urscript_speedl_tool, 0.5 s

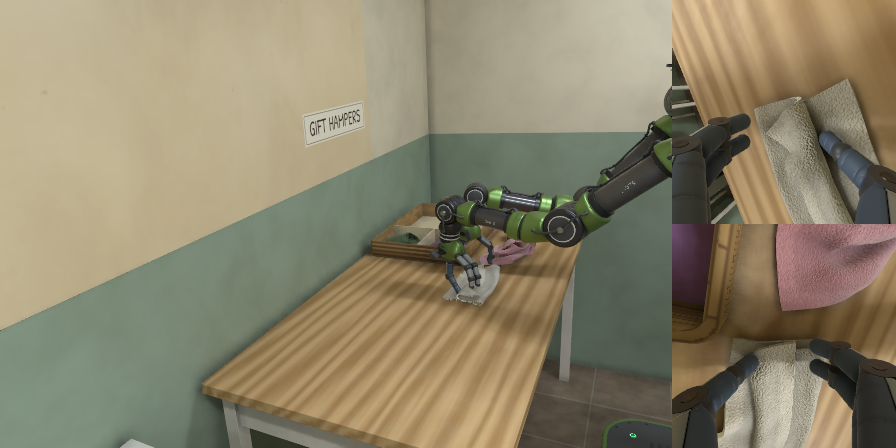R 425 687 1673, 34 94 -4, 93 -34 -13, 51, tips 0 -35 146, 12 33 147, -12 33 147. L 335 678 1477, 25 84 -49, -39 55 74, 69, tips 0 45 146, 12 -41 147, -12 -41 146. Base. Camera 1500, -2 29 96, 100 8 0

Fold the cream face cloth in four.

speedl(in_tool([0.000, -0.002, -0.005, 0.06, -0.01, 0.00]), a=5) # right
rq_move(147) # right
set_thumb([0.000, 0.002, -0.001]) # right
set_index([0.000, 0.000, 0.000]) # right
set_middle([0.000, 0.000, 0.000]) # right
speedl(in_tool([0.001, 0.001, -0.009, -0.05, 0.00, 0.00]), a=5) # left
rq_move(91) # left
set_thumb([0.000, -0.002, 0.002]) # left
set_index([0.000, 0.000, 0.000]) # left
set_middle([0.000, 0.000, 0.000]) # left
set_base([0.000, 0.000, 0.000])
